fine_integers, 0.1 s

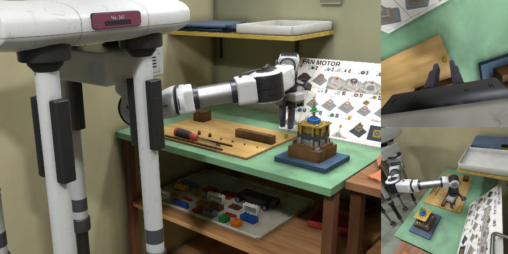R 808 -154 841, -1 0 -100, -20 -98 0, 25. Base. Camera -696 -983 1309, 73 62 -27, 64 -77 -2
80843,-15377,84141,-31221,3218,148,2550,0,0,0

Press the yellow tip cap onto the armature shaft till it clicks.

80835,-15359,84031,-31210,3226,105,2550,-6,-18,-2
